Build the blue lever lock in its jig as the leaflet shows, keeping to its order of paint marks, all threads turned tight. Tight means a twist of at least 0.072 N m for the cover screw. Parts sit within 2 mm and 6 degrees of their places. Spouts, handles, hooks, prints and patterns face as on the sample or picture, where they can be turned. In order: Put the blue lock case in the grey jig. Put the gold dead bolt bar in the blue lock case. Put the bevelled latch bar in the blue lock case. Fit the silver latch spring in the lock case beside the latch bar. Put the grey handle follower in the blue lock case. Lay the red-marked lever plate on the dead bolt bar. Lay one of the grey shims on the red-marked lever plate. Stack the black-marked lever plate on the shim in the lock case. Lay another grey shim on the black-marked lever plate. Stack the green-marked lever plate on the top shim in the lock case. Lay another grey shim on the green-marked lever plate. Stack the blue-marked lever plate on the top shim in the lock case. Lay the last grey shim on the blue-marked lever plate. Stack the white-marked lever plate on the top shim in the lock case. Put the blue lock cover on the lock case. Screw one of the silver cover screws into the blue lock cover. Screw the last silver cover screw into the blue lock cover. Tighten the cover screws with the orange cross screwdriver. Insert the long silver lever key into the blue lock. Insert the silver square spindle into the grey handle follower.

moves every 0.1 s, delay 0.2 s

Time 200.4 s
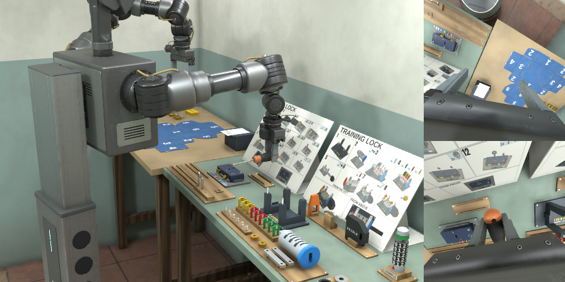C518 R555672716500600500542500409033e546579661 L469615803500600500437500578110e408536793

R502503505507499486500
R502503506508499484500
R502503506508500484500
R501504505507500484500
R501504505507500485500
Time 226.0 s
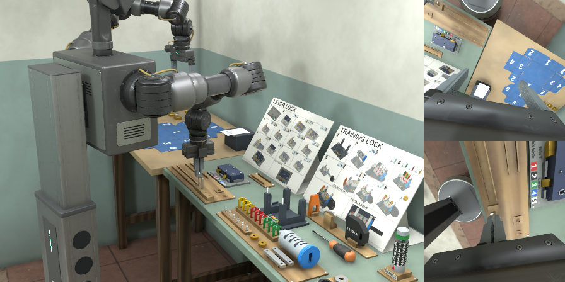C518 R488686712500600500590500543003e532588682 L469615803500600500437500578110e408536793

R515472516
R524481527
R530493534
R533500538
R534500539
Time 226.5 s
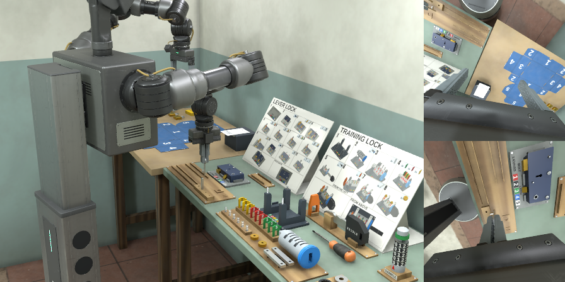C518 R495675720500600500590500543003e532579680 L469615803500600500437500578110e408536793

R533500538
R532500537
R528501533
R524502527
R516505518
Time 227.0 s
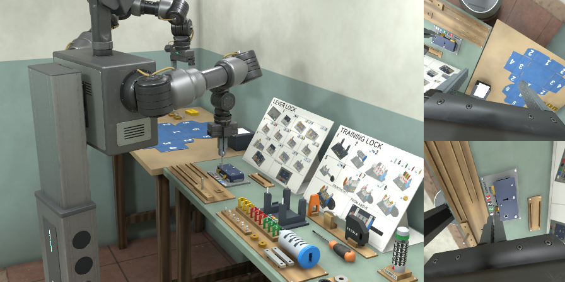C518 R512675740499600500590501543003e528580686 L469615803500600500437500578110e408536793

R509507510
R503506504
hold
hold
hold
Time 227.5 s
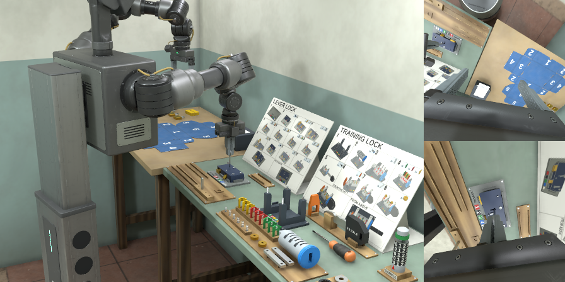C518 R518678747500600500590500543003e522583691 L469615803500600500437500578110e408536793

R500500499
R500502499500501500500
R500503499500502500500
R500504500
R500505500
R500506500
R500505500
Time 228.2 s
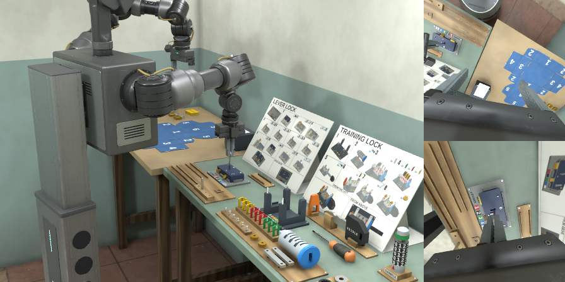C518 R518679747500600500591500542003e522584691 L469615803500600500437500578110e408536793

R500505500
R500505500
R500505500
R500505500
R499505500
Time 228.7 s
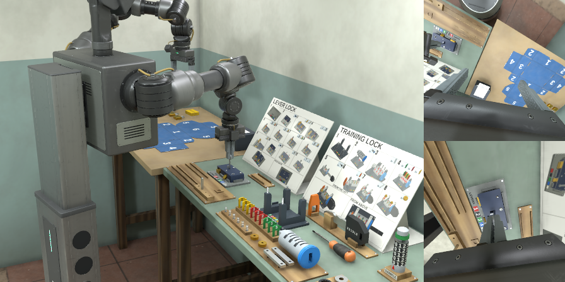C518 R518682747500600500591500542003e522586691 L469615803500600500437500578110e408536793

R500505499
R500505499
R500505499
R500505500
R500504500
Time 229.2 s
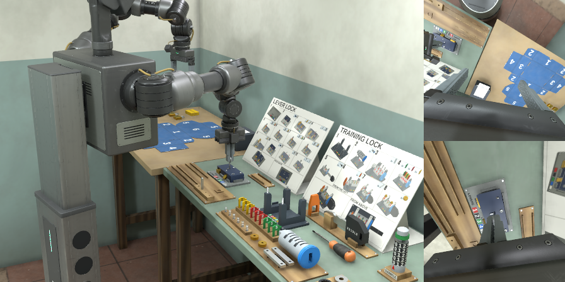C518 R518684747500600500591500542003e522588691 L469615803500600500437500578110e408536793

hold
R500501500500500500510
R500500500500500500508
hold
hold
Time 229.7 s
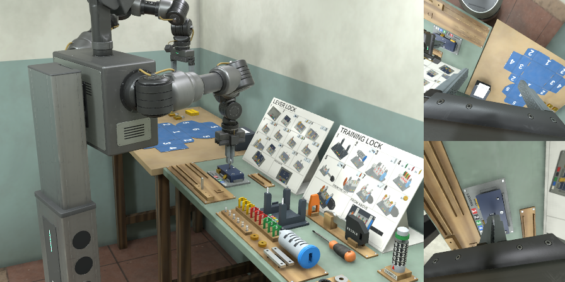C518 R518686747500600500591500542003e521589692 L469615803500600500437500578110e408536793

hold
hold
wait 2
R500489499
R498479497500500500504
R491476487
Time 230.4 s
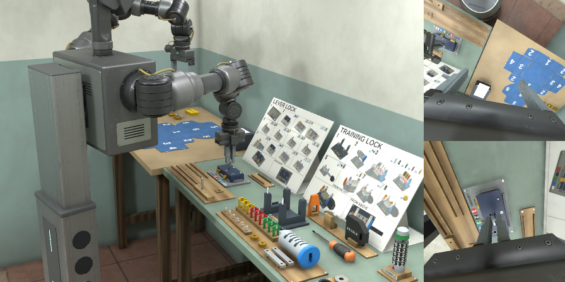C518 R518686747500600500591500542011e521589692 L469615803500600500437500578110e408536793

R483480474e518479482
R478489463
R474496457
R472501455500499500500
R472501455
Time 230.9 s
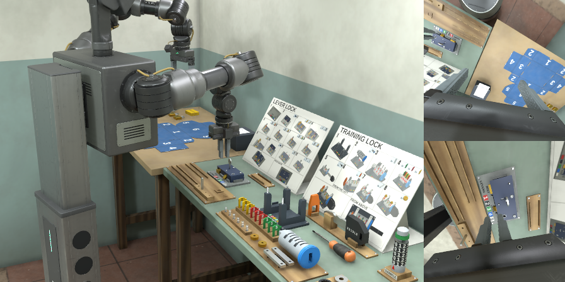C518 R511677735500600500591499542015e528580685 L469615803500600500437500578110e408536793

R472502456
R472501458
R476503462
R480505467
R487508478
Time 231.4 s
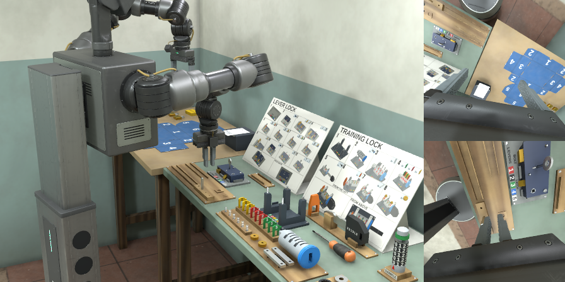C518 R497677713501600501590499543015e536581676 L469615803500600500437500578110e408536793

R492509488
R497506496
hold
hold
hold
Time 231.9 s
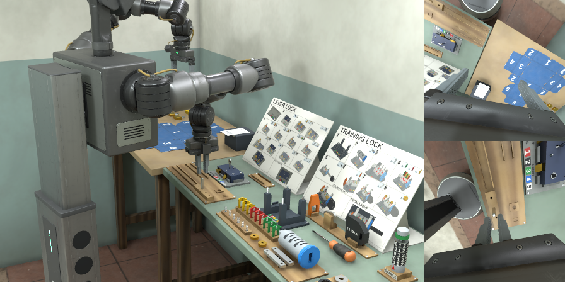C518 R492681705501600500590499543015e537584675 L469615803500600500437500578110e408536793

R499510499e499505502
R499519499499499501500
R499521499
R500515501500500500500
R500509500
hold
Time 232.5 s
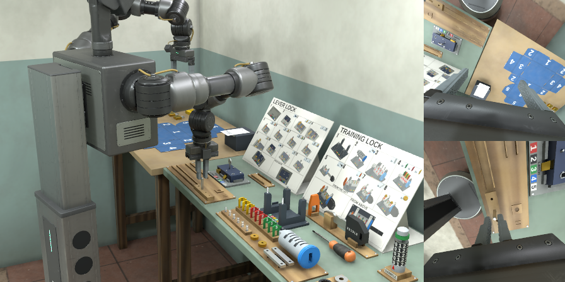C518 R492686705500600499590501543015e537588676 L469615803500600500437500578110e408536793

R500501500
hold
R500500500500500500485
hold
hold
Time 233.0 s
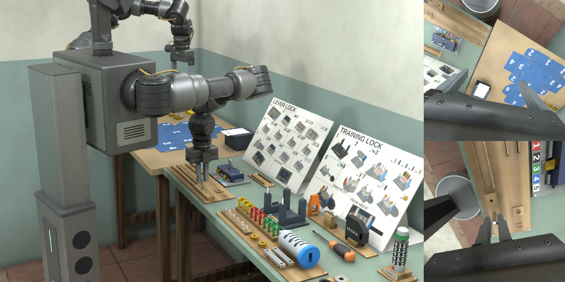C518 R492689705500600500590500543015e536590676 L469615803500600500437500578110e408536793

hold
hold
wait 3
R500489500
R502477501
R510471510
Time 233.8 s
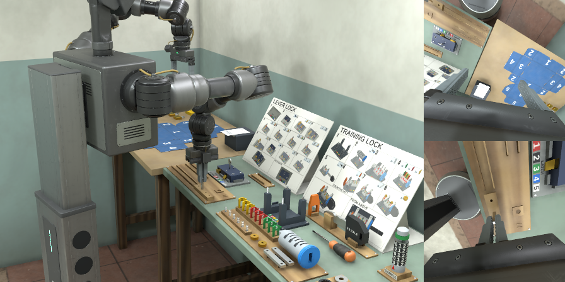C518 R492689705500600500590500543006e536590676 L469615803500600500437500578110e408536793

R520474519
R531484529
R537494536
R540500539500501500500
R539501537
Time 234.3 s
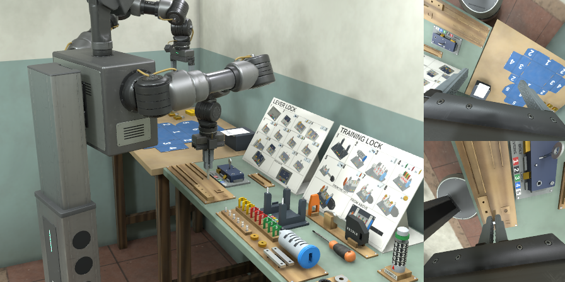C518 R499678712500600499590500543006e538581674 L469615803500600500437500578110e408536793

R535501534e491497511
R529501528e490498512
R520504520
R511507511
R505507504
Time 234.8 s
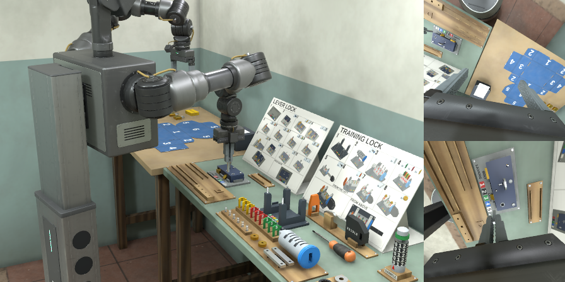C518 R518678730499600499591501542006e534580679 L469615803500600500437500578110e408536793

hold
hold
hold
hold
R500501500501500501500
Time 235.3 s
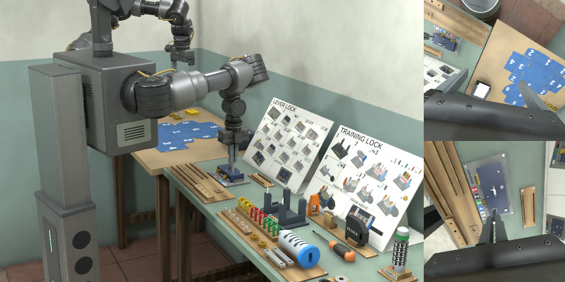C518 R521680733500600500591500542006e533582680 L469615803500600500437500578110e408536793

R502502500502500503500
R503503499502500505500
R503504499502500505500
R501504499
R500502500
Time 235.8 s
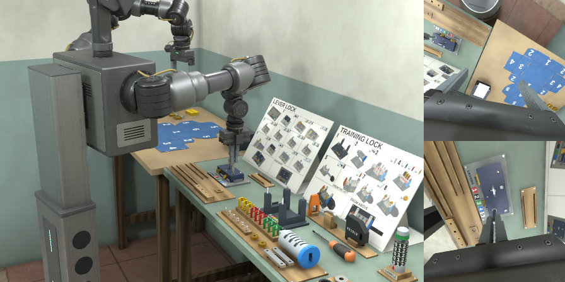C518 R521681733496600501591503542006e535583678 L469615803500600500437500578110e408536793

hold
hold
R499500500
R499501500
hold
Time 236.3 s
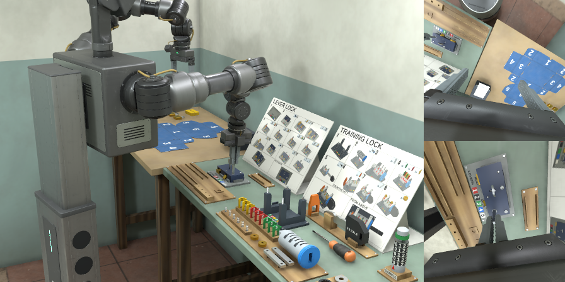C518 R522682733494600502590505543006e535584677 L469615803500600500437500578110e408536793

hold
R501501500
R502502499
R503502499
hold
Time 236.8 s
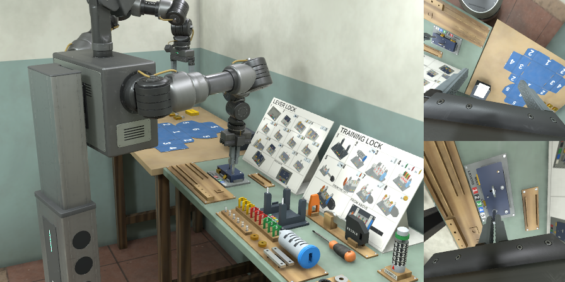C518 R521682733494600502590505543006e535584677 L469615803500600500437500578110e408536793

hold
R501501500
R500501500499500497500
R498502500498500496500
R497503501498500495500
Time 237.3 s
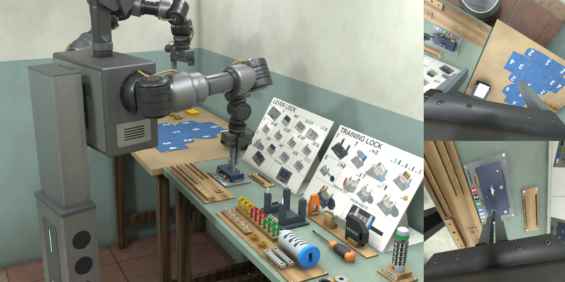C518 R522683733493600502590505542006e536585677 L469615803500600500437500578110e408536793

R497505501499500496500
R498505500
R499505499
R500505499
R500506500
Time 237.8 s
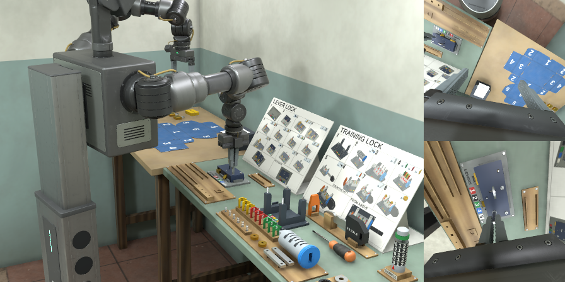C518 R521685733500600500591500542006e533585680 L469615803500600500437500578110e408536793

R499505500
R499505500
R500504500
R500503500
hold
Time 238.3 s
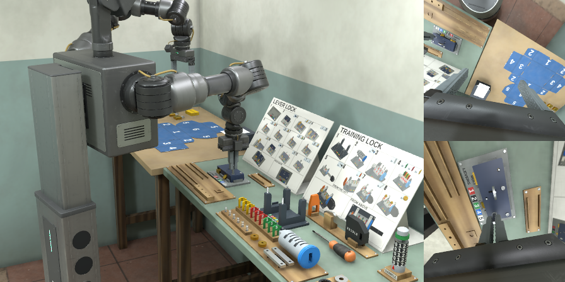C518 R521687733500600500591500542006e533587681 L469615803500600500437500578110e408536793

R500501499
hold
hold
hold
R500500500499500500510
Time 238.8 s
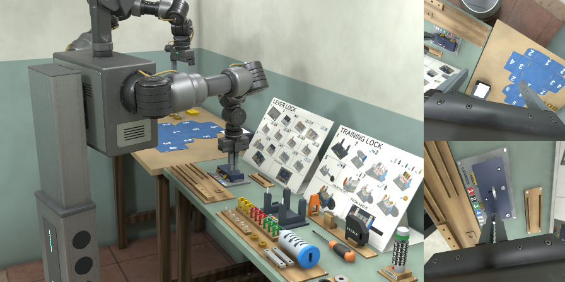C518 R521688733500600500591500542006e533588681 L469615803500600500437500578110e408536793

R500500500499500500509
hold
hold
R500495500
R500485500
R499472500
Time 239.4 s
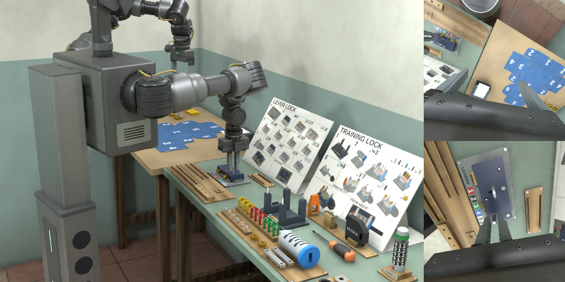C518 R521688733500600499591500542016e532588681 L469615803500600500437500578110e408536793

R496461500
R491454499500500500540
R482454497500500500540
R474458496500500500540
R471466496500500500532
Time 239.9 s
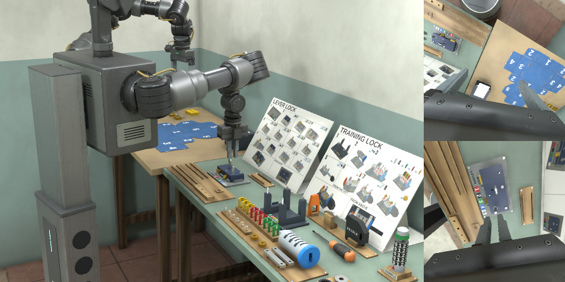C518 R519673733500600500591500542015e533578679 L469615803500600500437500578110e408536793

R473474497e492478503
R479483498e491480504
R487489499e492483503
Re496491501
hold
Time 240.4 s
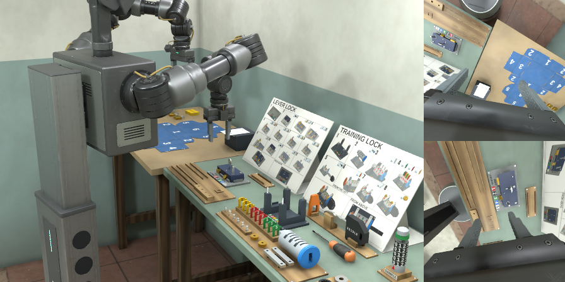C518 R507657731500600500591500542060e530565679 L469615803500600500437500578110e408536793

hold
R500500500
hold
hold
hold
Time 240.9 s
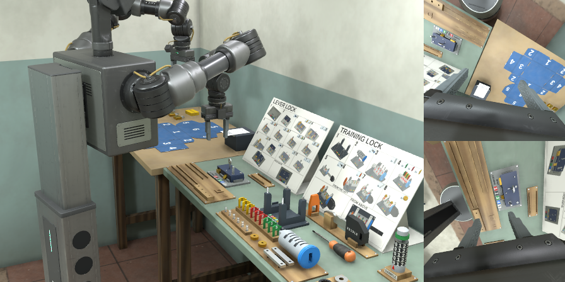C518 R505656731500600500591500542060e529563680 L470615803500600500437500578110e408536793

hold
hold
hold
hold
hold
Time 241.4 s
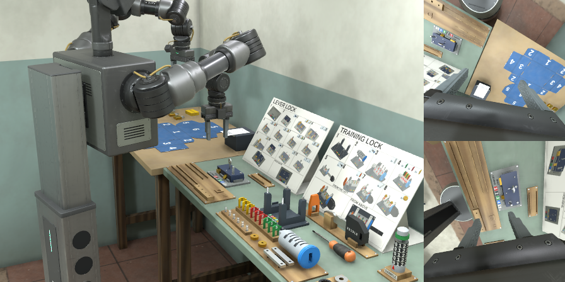C518 R505656731500600500591500542060e529563680 L469615803500600500437500578110e408536793

hold
hold
hold
hold
hold
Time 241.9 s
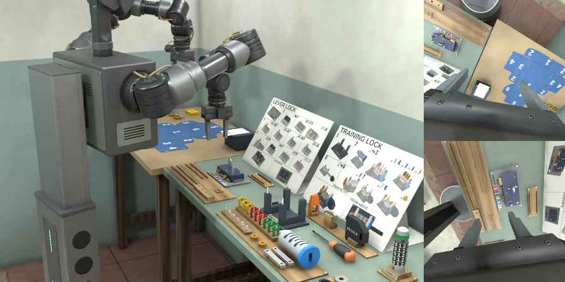C518 R505656731500600500591500542060e529563680 L469615803500600500437500578110e408536793

done
